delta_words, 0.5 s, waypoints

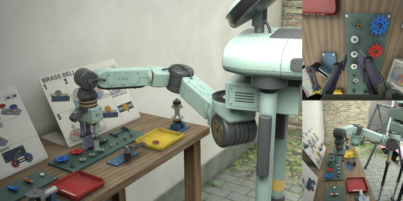R -241 613 1436, 0 100 0, -80 0 61, 31. Camera 675, -1 30 95, 100 4 0

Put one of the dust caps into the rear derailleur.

R left 5 down 17 away 3
